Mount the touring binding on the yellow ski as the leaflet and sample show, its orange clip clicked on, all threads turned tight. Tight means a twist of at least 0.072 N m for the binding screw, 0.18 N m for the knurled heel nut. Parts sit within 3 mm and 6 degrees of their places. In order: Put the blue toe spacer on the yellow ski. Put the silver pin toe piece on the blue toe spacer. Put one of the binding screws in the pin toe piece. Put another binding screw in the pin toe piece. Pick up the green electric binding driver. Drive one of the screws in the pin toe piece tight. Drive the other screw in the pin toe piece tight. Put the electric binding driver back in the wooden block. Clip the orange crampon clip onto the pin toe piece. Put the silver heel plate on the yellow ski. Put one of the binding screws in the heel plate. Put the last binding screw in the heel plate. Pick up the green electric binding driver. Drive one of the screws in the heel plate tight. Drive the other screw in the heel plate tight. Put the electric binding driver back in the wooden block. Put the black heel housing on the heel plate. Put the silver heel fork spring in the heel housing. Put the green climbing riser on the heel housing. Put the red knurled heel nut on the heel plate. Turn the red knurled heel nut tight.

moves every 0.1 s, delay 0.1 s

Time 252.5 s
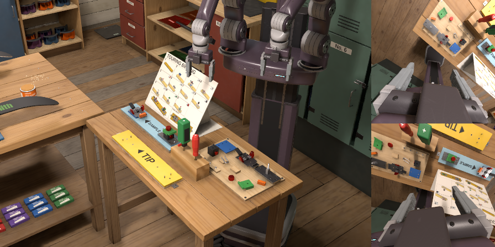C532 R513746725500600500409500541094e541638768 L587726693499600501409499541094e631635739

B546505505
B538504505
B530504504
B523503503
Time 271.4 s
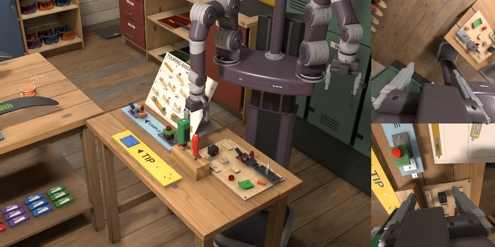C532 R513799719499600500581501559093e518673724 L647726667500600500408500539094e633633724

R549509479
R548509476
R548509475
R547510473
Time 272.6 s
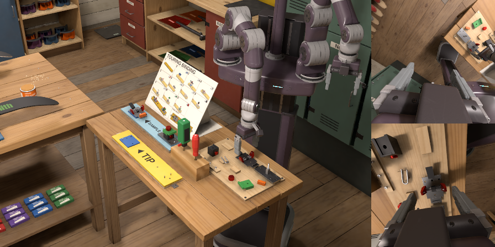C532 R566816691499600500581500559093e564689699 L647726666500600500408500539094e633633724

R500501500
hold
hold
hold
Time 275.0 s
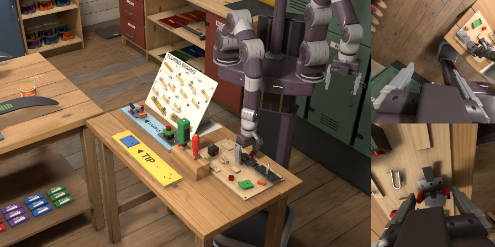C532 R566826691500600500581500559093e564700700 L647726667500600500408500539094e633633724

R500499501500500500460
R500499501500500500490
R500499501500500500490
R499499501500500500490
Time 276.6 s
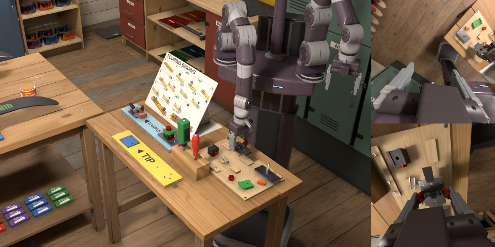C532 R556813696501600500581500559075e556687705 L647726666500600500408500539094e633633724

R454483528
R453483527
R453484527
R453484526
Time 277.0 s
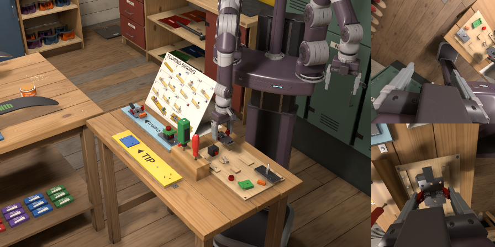C532 R537806707501600499581499559075e540680716 L647726667500600500408500539094e633633724

R453485524
R452485523
R451486521
R449488519
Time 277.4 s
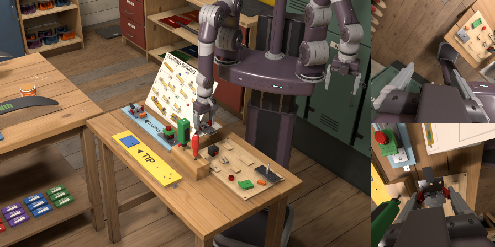C532 R517799716501600499581500559075e525674725 L647726667500600500408500539094e633633724

R449491517
R448494513
R447497510
R446502509
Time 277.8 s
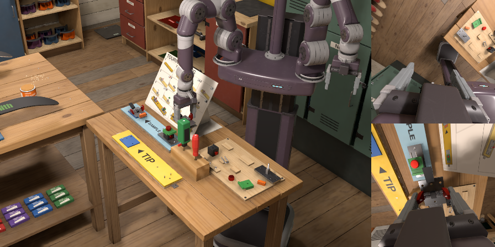C532 R495796722501600500581500559075e506669729 L647726667500600500408500539094e633633724

R446506508e463509510 Le500500499
R447509507
R447509506
R446510505
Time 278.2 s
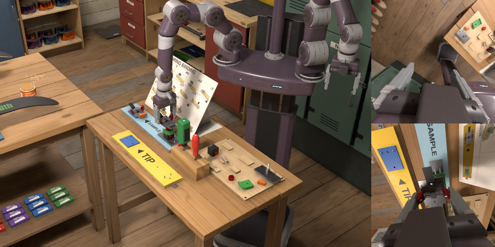C532 R473799725501600500581499559075e490672732 L646726667500600500408500539094e633633724

R446512504
R447516503
R448518503
R450522503
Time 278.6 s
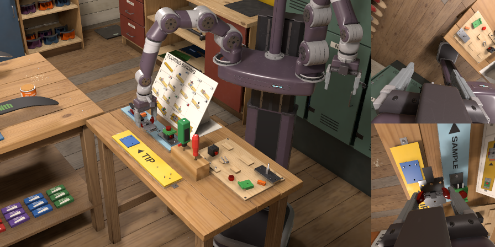C532 R451805727501600500581499559075e480682736 L646726667500600500408500539094e633633724

R454525503
R464527502
R475527501
R487519501
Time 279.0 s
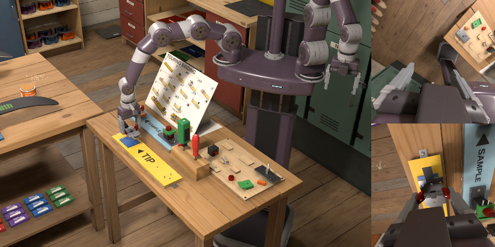C532 R433816728501600500581499559075e472699739 L646726667500600500408500539094e633633724

R496510501
R500502500
hold
hold
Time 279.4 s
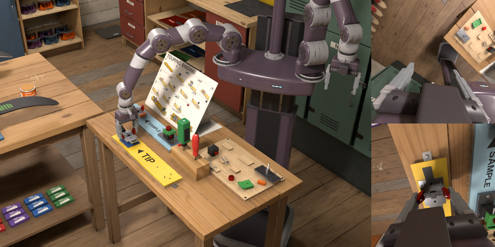C532 R431820728500600500581500559075e471706739 L646726667500600500408500539094e633633724

hold
hold
hold
R502498500
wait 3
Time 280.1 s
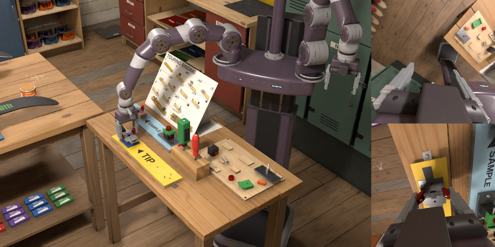C532 R431820728500600500581500559075e471706739 L646726667500600500408500539094e633633724

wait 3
R502499500
R503500498
R504502497
R504502497
R504502497
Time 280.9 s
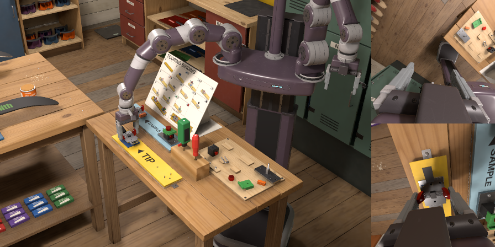C532 R432821727500600500581500559075e471707739 L646726667500600500408500539094e633633724

R504502497
R504503498
R503503499
R502503500
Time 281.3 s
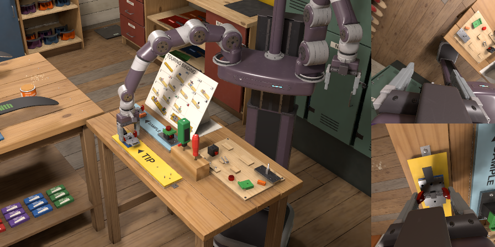C532 R433823726500600500581500559075e472708738 L646726667500600500408500539094e633633724

R501503500
R501504501
R501504501
R501503500
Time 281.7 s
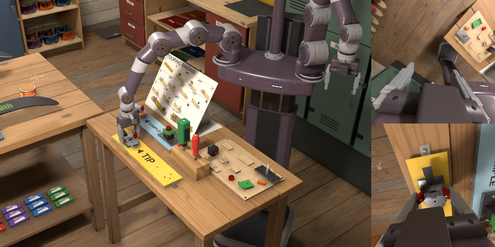C532 R433825726500600500581500559075e472710737 L646726667500600500408500539094e633633724

R501500500
hold
hold
R501499500500500500513
hold
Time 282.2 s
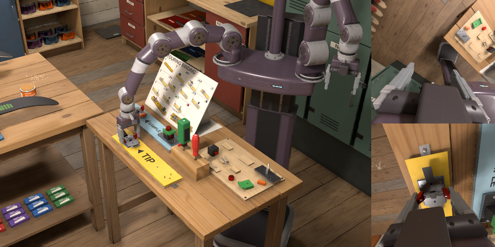C532 R433825726500600500581500559075e471711737 L646726667500600500408500539094e633633724

hold
hold
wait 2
R501484501
R503469501500499500500
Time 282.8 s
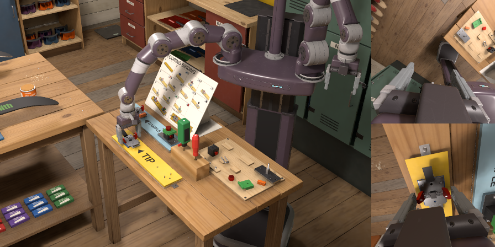C532 R433825726500600500581500559088e471711737 L646726667500600500408500539094e633633724

R510462500500495500500
R520463500500490500500
R532467500500483500500
R544473500500476499500
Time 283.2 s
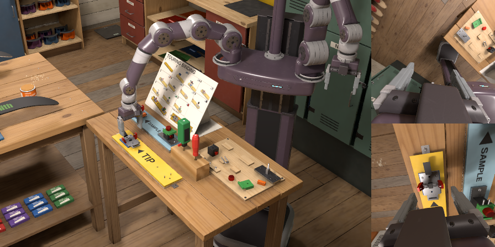C532 R436812726499600500576501564088e474696737 L646726667500600500408500539094e633633724

R552479500500473499500
R554483501500472499460
R555487501500471499460
R556490501500471499460
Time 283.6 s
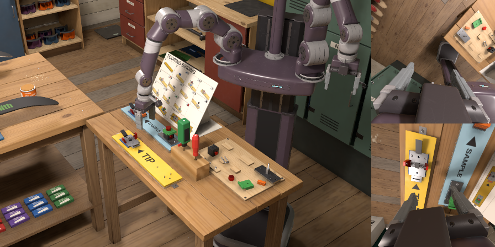C532 R456803725499600500548501587073e482681735 L646726667500600500408500539094e633633724

R556493502501472500475
R556495503501472500500
R556498503500473499500e515492486 Le500500501
R556500503500475499500e513497482
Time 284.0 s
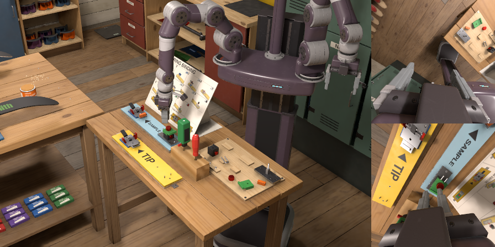C532 R478799726499600500509500600023e491673732 L646726667500600500408500539094e633633724

R556505501500476499500e514504475
R554509496500478499500e519511470
R549513486500480499500e526517463
R545517478500482500500e532520456
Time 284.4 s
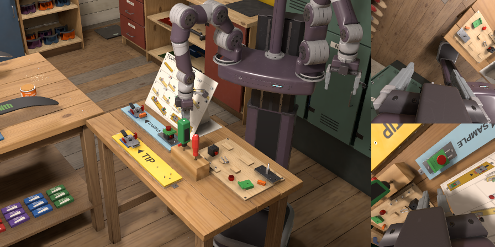C532 R501801725499600500475500597023e498674722 L646726667500600500408500539094e633632723

R537520468500485500500
R529521461499488499500
R523521456499490499500
R519521454499492499500
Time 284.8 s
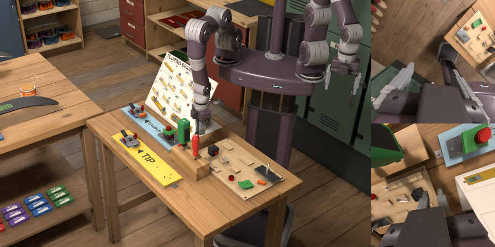C532 R517809713499600501454499589023e512683704 L647726667500600500408500539094e633633724

R516521452499493499500
R513521453499493499500
R510519458499494500500
R507516466499496500500
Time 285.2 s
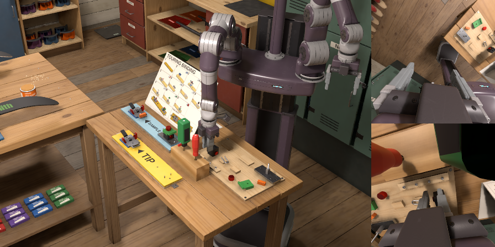C532 R524818693500600501445499583023e524691694 L647726667500600500408500539094e633633724

R504510478
R501505489499499500500
hold
hold
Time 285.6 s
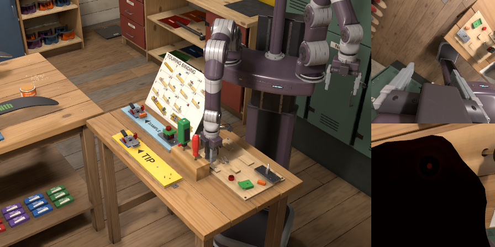C532 R526823683500600500441500581023e528696690 L647726666500600500408500539094e633633724

hold
R500500500
hold
hold
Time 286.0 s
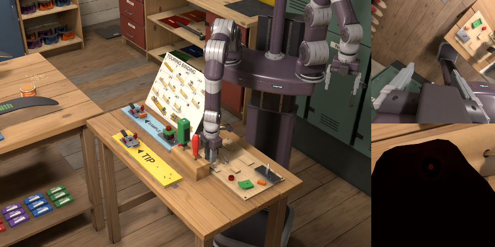C532 R526823683500600500441500581023e528697690 L647726667500600500408500539094e633633724

hold
hold
R499499502
hold
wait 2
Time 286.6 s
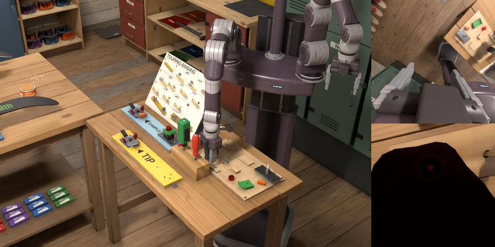C532 R525824683500600500441500581023e528697690 L647726666500600500408500539094e633633724

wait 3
R500507501
R500513501
R500511500
R500504500
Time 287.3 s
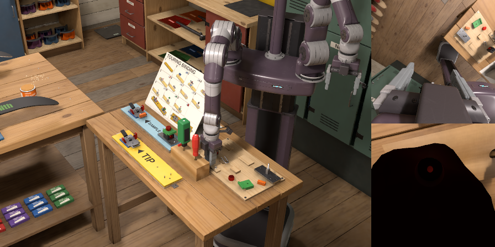C532 R526827683500600500441500581023e528700689 L647726666500600500408500539094e633633724

hold
hold
R500499501500500500477
hold
hold
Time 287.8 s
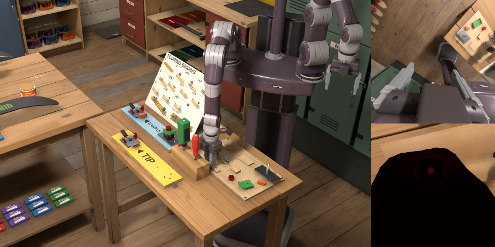C532 R526828683500600500441500581011e528701689 L647726667500600500408500539094e633633724

hold
hold
hold
R500483502
R500468503
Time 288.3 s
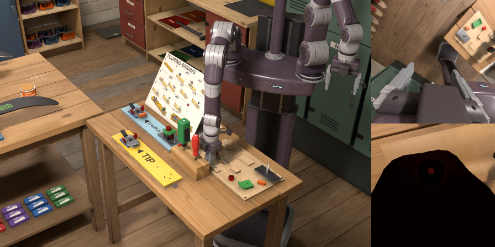C532 R526827683500600500441500581008e528701689 L647726666500600500408500539094e633633724

R501467512
R501474523e497475507 Le500500501
R500475535
R498472542
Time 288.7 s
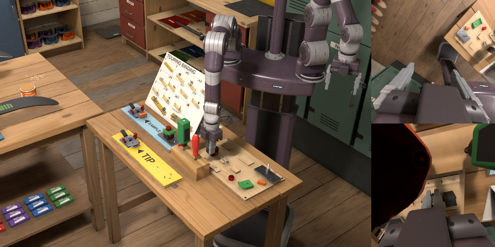C532 R526815688499600499441500581008e528689692 L647726667500600500408500539094e633633724

R494469546
R490468545
R482468541
R473470536
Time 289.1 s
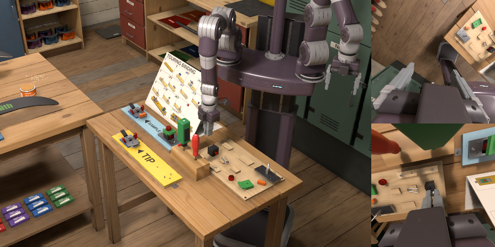C532 R523802706500600499441501581008e522676701 L647726667500600500408500539094e633633724

R462474528501500500500
R455479520
R450485514
R447491509
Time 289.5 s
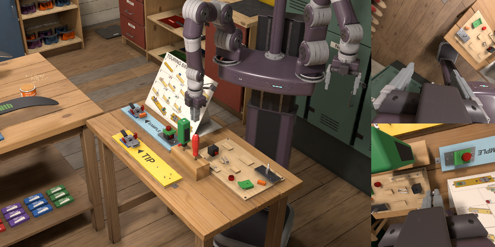C532 R506792717500600499441501581008e509665716 L646726667500600500408500539094e633633724

R446497507e477502527 Le500500499
R446502505e477508522
R445505505
R444509507
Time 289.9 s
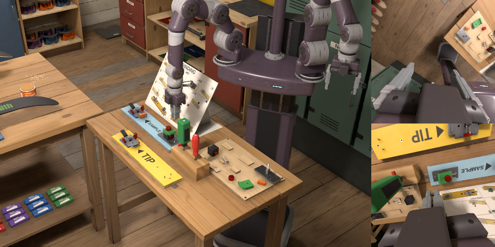C532 R484791719501600500441501581008e498665727 L646726667500600500408500539094e633633724

R446512509
R447515509
R448517509
R448519509
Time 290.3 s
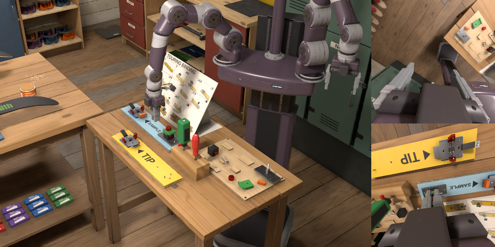C532 R462797723501600500441501581008e487673733 L646726667500600500408500539094e633633724

R449521510
R451524510
R453527510
R457529509
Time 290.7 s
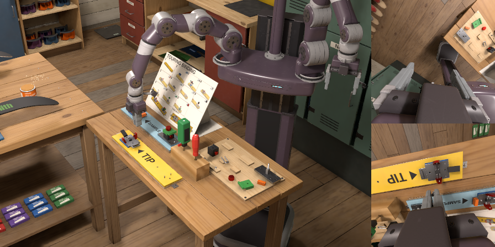C532 R441806727501600500441501581008e477687737 L646726667500600500408500539094e633633724

R466530508
R476528506
R487520503
R495510501
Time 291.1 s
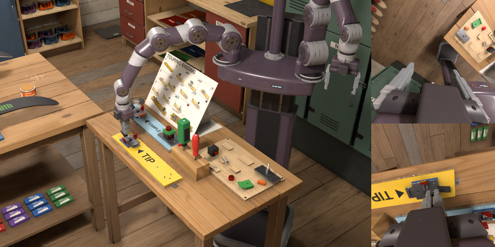C532 R428818729501600500441500581008e471705740 L646726667500600500408500539094e633633724

R500503501
hold
hold
hold
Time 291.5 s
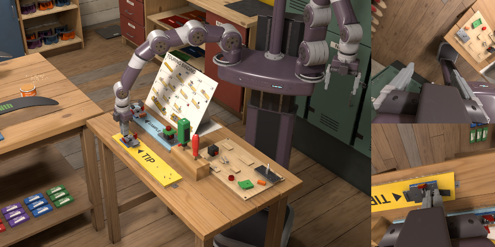C532 R427820730500600500441500581008e470709741 L646726667500600500408500539094e633633724

hold
R501499500
R502499499
hold
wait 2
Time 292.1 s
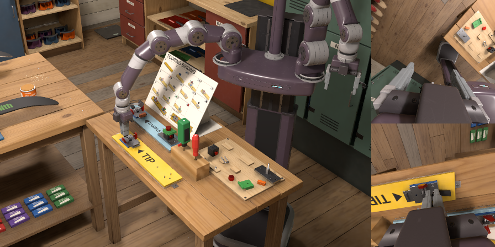C532 R427820729500600500441500581008e470709740 L646726667500600500408500539094e633633724

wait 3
R502499501
R504500503
R505502504
R505502504
R504502503
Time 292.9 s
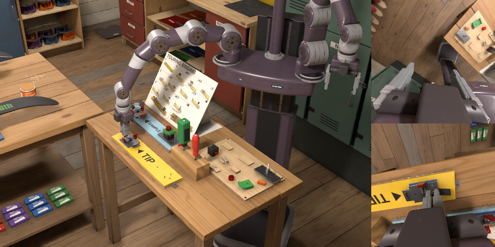C532 R428821730500600500441500581008e470709741 L646726667500600500408500539094e633633724

R503503502
R502504501
R501503500
R501503500
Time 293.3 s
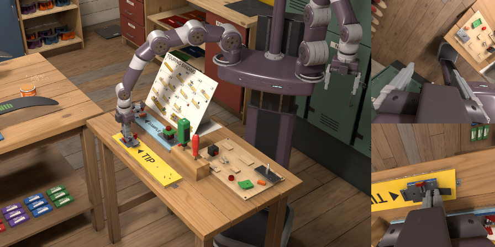C532 R429823731500600500441500581008e470710741 L646726667500600500408500539094e633633724

hold
hold
hold
R501499500500500500510
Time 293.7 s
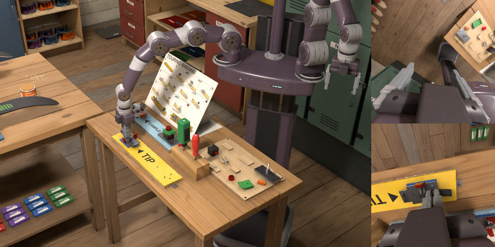C532 R429824731500600500441500581008e470711741 L646726667500600500408500539094e633633724

R501499500500500500506
hold
hold
hold
hold
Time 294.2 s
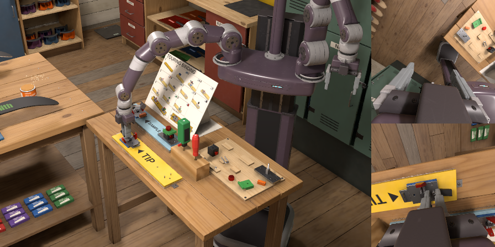C532 R429824731500600500441500581014e470711741 L646726667500600500408500539094e633633724

R501487501
R502474501
R510469501
R522471501
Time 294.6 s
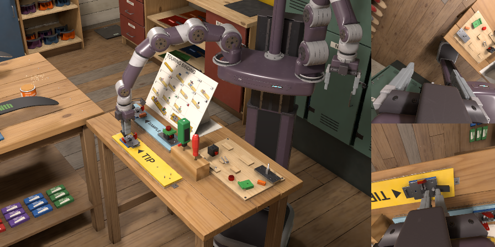C532 R430817731500600500441500581014e470706741 L646726667500600500408500539094e633633724

R537474501
R548477501
R553481500
R555484500500500499509
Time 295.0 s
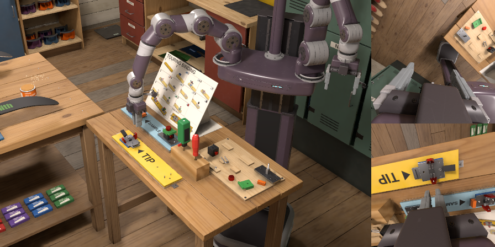C532 R445808731499600500441500581014e475690740 L646726667500600500408500539094e633633724

R556488500
R556490499
R557492498
R557494497
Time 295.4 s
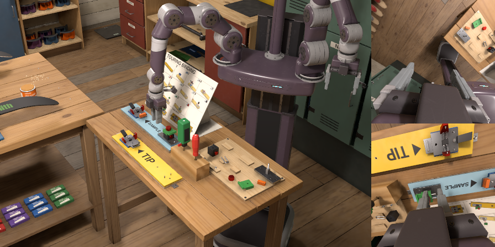C532 R468803730499600500441500581023e483678737 L646726667500600500408500539094e633633724

R556497495
R555499493
R554501488
R553503483
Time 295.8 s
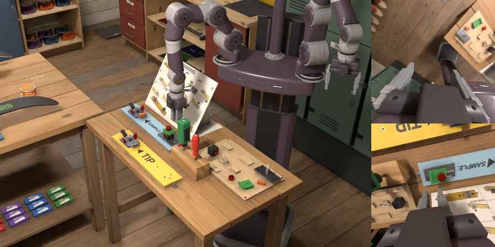C532 R491802728499600500441500581023e492675730 L646726667500600500408500539094e633633724

R550505476 L501500500
R546507470
R541508463
R536507458
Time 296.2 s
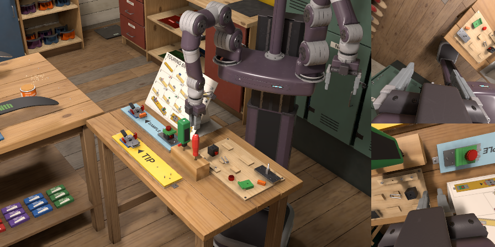C532 R511804717499600501441499581023e506677714 L646726667500600500408500539094e633633724

R531507454
R527508452
R523510451
R520512450e525514474 Le500500499
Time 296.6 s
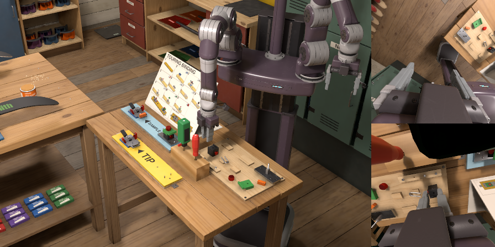C532 R524808697500600501441499581023e523680701 L647726666500600500408500539094e633633724

R518518452e521522478 Le500500498
R515525456e518529484 Le500500498
R511529467
R507529479
